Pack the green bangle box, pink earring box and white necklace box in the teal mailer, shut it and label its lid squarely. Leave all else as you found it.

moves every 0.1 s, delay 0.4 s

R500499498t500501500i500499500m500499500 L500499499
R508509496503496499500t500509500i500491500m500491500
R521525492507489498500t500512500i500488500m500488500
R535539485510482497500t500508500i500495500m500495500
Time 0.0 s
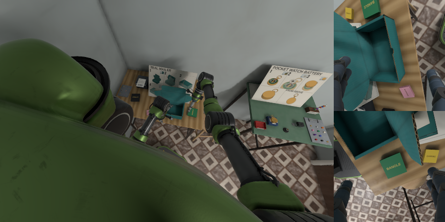C565 R553697357500600500553500585126t500425646i512574647m488574647e558617289 L498696335526588541453548426126t500575645i512426647m488426647e447650253

R543546478511476497500t500508502i500495501m500495501
R546544471510472497500t500502500i500498500m500498500
R547541464508468496500t500509501i500493501m500493501
R547533456506467496500t500519501i500485502m500485502
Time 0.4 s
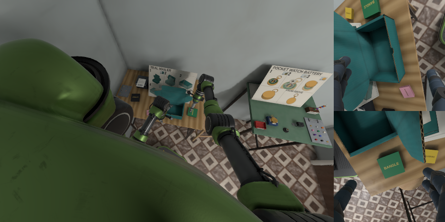C565 R558703356501600506545494589110t500436646i512563647m488563647e559621286 L498696335526588540453548426126t500575645i512426647m488426647e447650253

R546526450504467496500t500498499i500500499m500500499
R544517445502467496500
R542510441501468496500
R539503439499470496500
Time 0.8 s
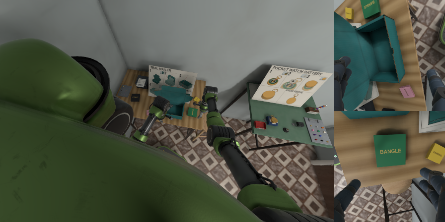C565 R574717346501599516512484598094t500445647i512557648m488557648e562633273 L498696335526588540453548426126t500575645i512426647m488426647e447650253

R537497437496471496500
R534492437494473496500i500501500m500501500
R533488436492474496500 L500500499
R531486437492475496500
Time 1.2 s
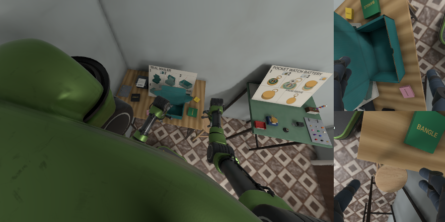C565 R588722328498598518475482595104t500438646i512560647m488560647e563645253 L498696335526588540453548426126t500575645i512426647m488426647e447650253

R530484437492475496500
R528484440492477496500
R525486445492479496500
R518489459494485497500
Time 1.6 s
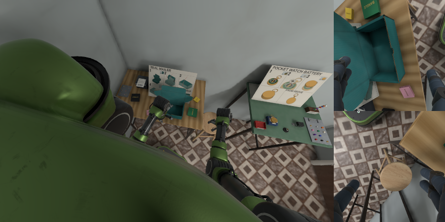C565 R598719310497599511450489586106t500438646i512561647m488561647e562649240 L498696336526588540453548426126t500575645i512426647m488426647e447650253

R510494477496491498500
hold
hold
R499500499
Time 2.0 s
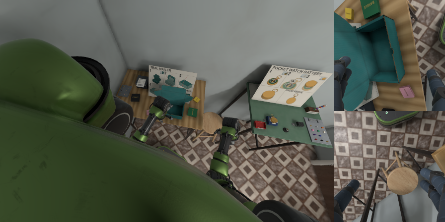C565 R608714289499600502427498569106t500438646i512561647m488561647e557653223 L498696336526588541453548426126t500575645i512426647m488426647e447650254

hold
B500500501
B502500509
B505501523
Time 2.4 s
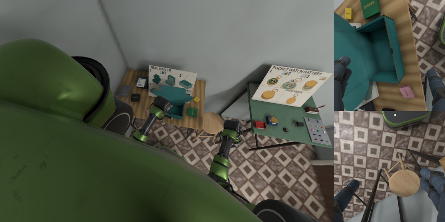C565 R610713287500600500425500566106t500438646i512561647m488561647e557653222 L498696336526588540453548426126t500575645i512426647m488426647e447650254

B508502539
B511503552
B514503563
B515504570
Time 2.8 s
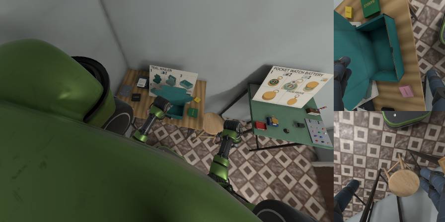C565 R609713287500600500425500566106t500438646i512561647m488561647e557653223 L498696336526588541453548426126t500575645i512426647m488426647e447650255

B516504573
B516504573
B515503569
B512503561
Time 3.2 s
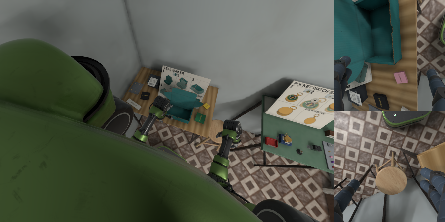C565 R609714287500600500425500566106t500438646i512561647m488561647e556653222 L498696336526588540453548426126t500575645i512426647m488426647e447650254

B510503550
B508502536
B505501521
hold
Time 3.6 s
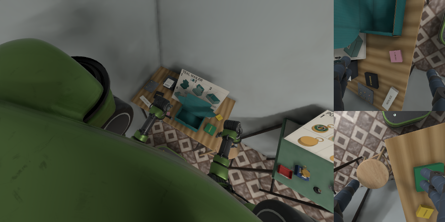C565 R609714286500600500425500566106t500438646i512561647m488561647e556653219 L498696335526588540453548426126t500575645i512426647m488426647e447650254

hold
hold
hold
hold
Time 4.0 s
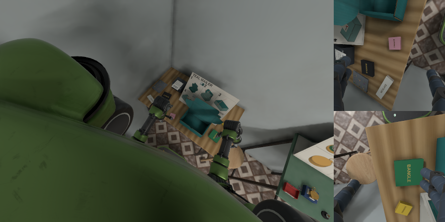C565 R609713286500600500425500566106t500438646i512561647m488561647e557653221 L498696335526588540453548426126t500575645i512426647m488426647e447650253

hold
R499501504500489501500
R498502507501477502500
R496503510501467503500
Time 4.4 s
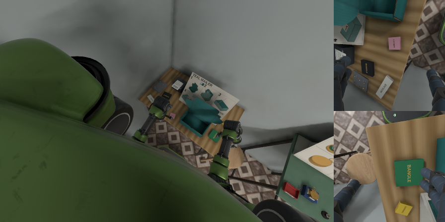C565 R609714287500600500425500566106t500438646i512561647m488561647e556653222 L498696336526588541453548426126t500575645i512426647m488426647e447650254

R496503512502463503500
R496503513502461502500
R496503514502461502500
R495504514501461501500
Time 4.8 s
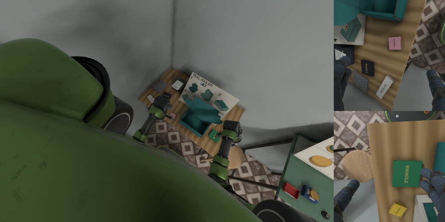C565 R609714288498600500414498550106t500438646i512561647m488561647e556653220 L498696336526588540453548426126t500575645i512426647m488426647e447650253

R495504513502461501500
R495504513502461500500
R495504513502461499500
R494505514502462498500
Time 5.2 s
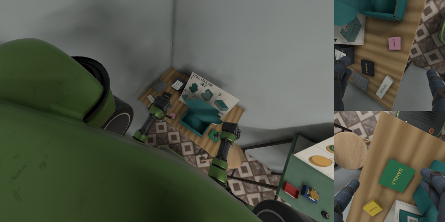C565 R608715293495600500401495513106t500438646i512561647m488561647e555653218 L498696336526588541453548426126t500575645i512426647m488426647e447650254

R493506513502462498500
R494509512502462497500
R495513509502463497500
R496524505502473497500
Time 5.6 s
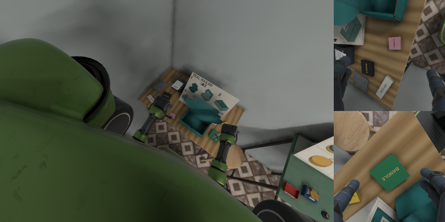C565 R606717298496600498407495463106t500438646i512561647m488561647e553653216 L498696336526588540453548426126t500575645i512426647m488426647e447650254

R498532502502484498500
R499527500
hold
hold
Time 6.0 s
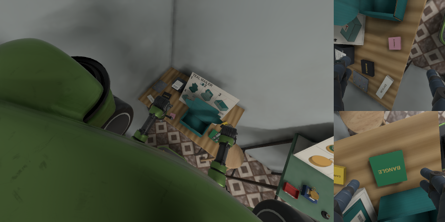C565 R604722302499600499430499429106t500438646i512561647m488561647e553653214 L498696336526588540453548426126t500575645i512426647m488426647e447650254

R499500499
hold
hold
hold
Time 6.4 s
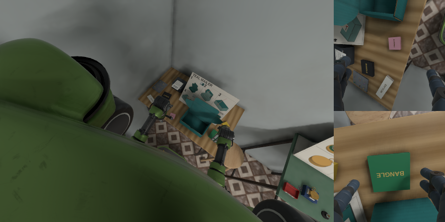C565 R604729302500600500434500425106t500438646i512561647m488561647e553653215 L498696336526588540453548426126t500575645i512426647m488426647e447650254

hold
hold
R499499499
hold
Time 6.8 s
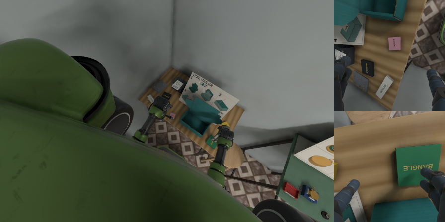C565 R604729302500600500434500425106t500438646i512561647m488561647e553653215 L498696336526588541453548426126t500575645i512426647m488426647e447650254

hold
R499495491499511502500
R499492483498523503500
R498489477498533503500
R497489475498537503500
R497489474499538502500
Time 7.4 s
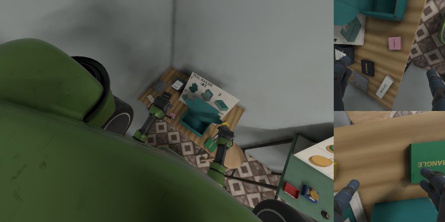C565 R604728301500600500432500427106t500438646i512561647m488561647e553653214 L498696336526588540453548426126t500575645i512426647m488426647e447650254

R496489474498539501500
R496490474498539500500
R495490476498539500500
R495491476499539499500
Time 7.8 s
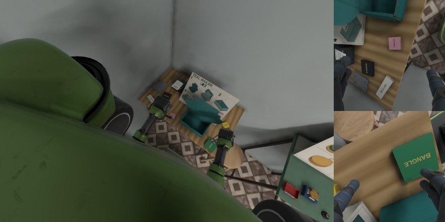C565 R603725295496600499411496454106t500438646i512561647m488561647e551653212 L498696336526588540453548426126t500575645i512426647m488426647e447650254

R494491476499539498500
R494491476498538498500
R494493477498538497500
R494498480498538497500
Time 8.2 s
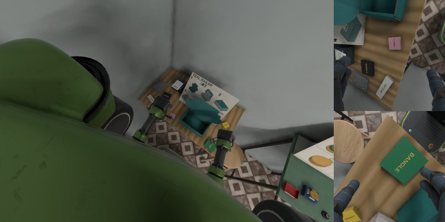C565 R602722287495600500400495497106t500438646i512561647m488561647e550653209 L498696336526588541453548426126t500575645i512426647m488426647e447650254

R495506484499537497500
R497519490499527498500
R498529494499516499500
R499526497
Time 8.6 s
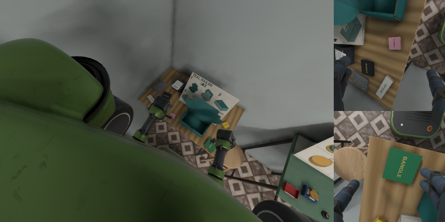C565 R600720279497600501408497540106t500438646i512561647m488561647e550653208 L498696336526588541453548426126t500575645i512426647m488426647e447650254

hold
hold
hold
hold
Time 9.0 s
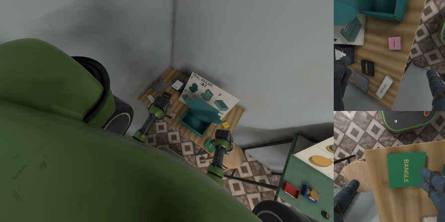C565 R599727276500600500425500566106t500438646i512561647m488561647e551653210 L498696336526588541453548426126t500575645i512426647m488426647e447650254

R491500508
R483500515
R478500520
R479499518
R486499513
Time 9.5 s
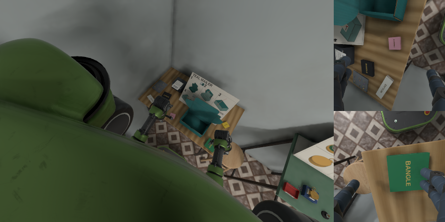C565 R599728276500600500425500566106t500438646i512561647m488561647e551653211 L498696336526588541453548426126t500575645i512426647m488426647e447650254

hold
R497500501501500500500
hold
hold
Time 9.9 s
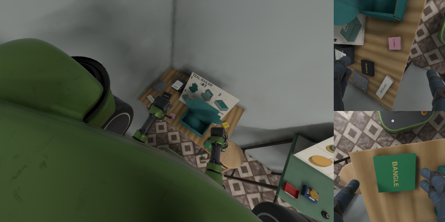C565 R593728281500600500425500566106t500438646i512561647m488561647e553653213 L498696336526588541453548426126t500575645i512426647m488426647e447650254

hold
R500509499t500501500i500499500m500499500
R500519499t500505501i500496501m500496501
R500524499t500501500i500499500m500499500
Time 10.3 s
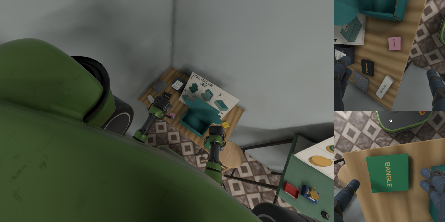C565 R591729283500600500425500566106t500438646i512561647m488561647e553653214 L498696336526588540453548426126t500575645i512426647m488426647e447650254

R500522499t500506501i500495501m500495501
R500514500t500501499i500498499m500498499
Rt500503500i500498500m500498500
Rt500498499i500500499m500500499
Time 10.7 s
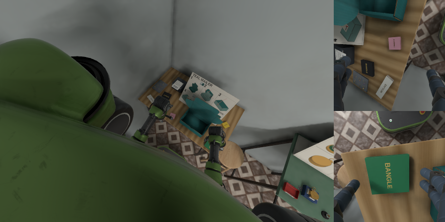C565 R592731283500600500425500566104t500439646i512560647m488560647e553653215 L498696336526588541453548426126t500575645i512426647m488426647e447650254

Ri500501500m500501500
hold
hold
R500500499
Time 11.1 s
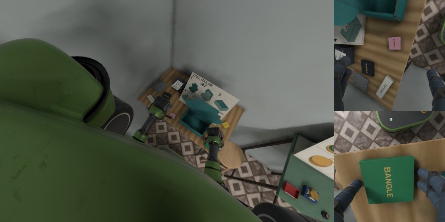C565 R592737283500600500425500566097t500443646i512557647m488557647e554653216 L498696336526588540453548426126t500575645i512426647m488426647e447650254

R500502499
R500504499
R500505499
R499506499
R499506499
R500499499
R500499499
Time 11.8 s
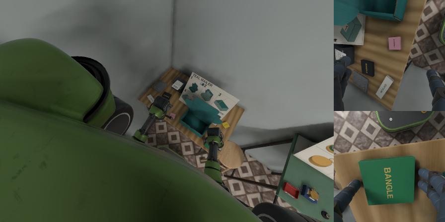C565 R592738283500600500425500566099t500441645i512558647m488558647e554653216 L498696336526588541453548426126t500575645i512426647m488426647e447650254

hold
hold
hold
hold
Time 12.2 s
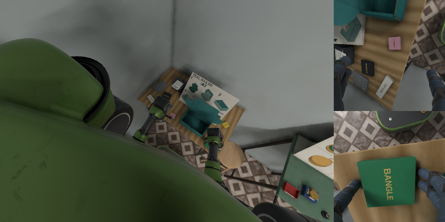C565 R592738283500600501425499566099t500441645i512558647m488557647e554653217 L499696336526588541453548426126t500575645i512426647m488426647e447650254

Rt500505500i500495500m500495500 L503508500505508502500t500495500i500505500m500505500
Rt500512500i500488500m500488500 L506517502508517505500t500488500i500512500m500512500
Rt500512500 L507523505508525507500t500488500i500512500m500512500
Rt500502500i500499500m500499500 L506523509505528509500t500489500i500511500m500511500
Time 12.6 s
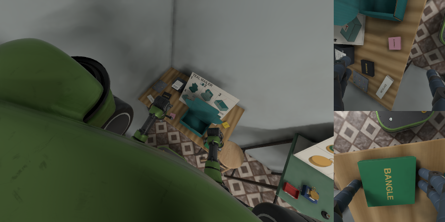C565 R592738283500600500425500566100t500441645i512558647m488558647e554653217 L498696336526588540453548426126t500575645i512426647m488426647e447650254

Rt500504500i500497500m500497500 L505521512502530511500t500489500i500511500m500511500
Rt500510500i500493500m500493500 L504519513500530512500t500489500i500511500m500511500
Rt500515500i500489500m500489500 L503517512500528511500t500489500i500511500m500511500
R499498500i500489500 L502514510500523509500t500489500i500511500m500511500
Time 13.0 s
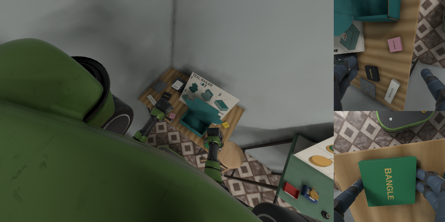C565 R592738283500600500425500566082t500450645i512549647m488549647e554653217 L500701337529586541438550439108t500564646i512438647m488438647e446650254

R499487499t500514499i500487500m500487500 L501509506500515506500t500489500i500511500m500511500
R499473500 Lt500489500i500511500m500511500
R499456501 Lt500489500i500512500m500512500
R496445505501499500500 Lt500489500i500511500m500511500
